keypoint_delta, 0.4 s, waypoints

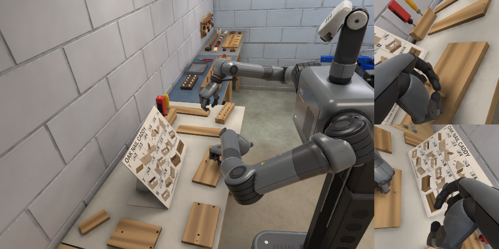R 60 661 1091, 0 100 0, -83 0 -56, 12, tips 17 27 107, 26 66 109, 6 44 75, -13 41 66. L 79 856 902, -18 98 3, 61 13 -78, 0, tips 17 -36 107, 25 -54 110, 6 -44 66, -13 -42 59. Base. Camera 892, -5 57 82, 100 8 0

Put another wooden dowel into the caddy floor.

R500500500503500503496500498t500499500i500500500m500500499r500500500 L500502500503501497497500504t500503500i500497500m500500502r500500500 B500500500
